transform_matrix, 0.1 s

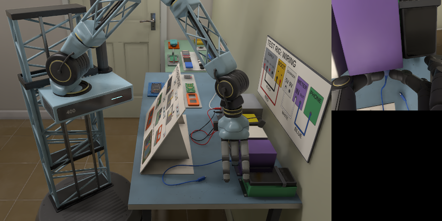R 701 321 55, 16 4 -99, 69 -72 8, 9, tips 0 -17 158, 30 95 176, 0 15 161, -30 95 176. Base. Camera 1170 -339 683, -70 53 -49, 60 80 1
matrix: 0.706 0.690 0.159 0.701 0.694 -0.719 0.042 0.321 0.144 0.081 -0.986 0.055; gripper: 0.009; thumb: 0.000 -0.017 0.158; index: 0.030 0.095 0.176; middle: 0.000 0.015 0.161; ring: -0.030 0.095 0.176
base: 0.000 0.000 0.000

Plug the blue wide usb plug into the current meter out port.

matrix: 0.704 0.687 0.180 0.704 0.692 -0.721 0.044 0.322 0.160 0.093 -0.983 0.056; gripper: 0.000; thumb: 0.000 -0.008 0.153; middle: 0.000 0.000 0.153; ring: -0.030 0.096 0.176
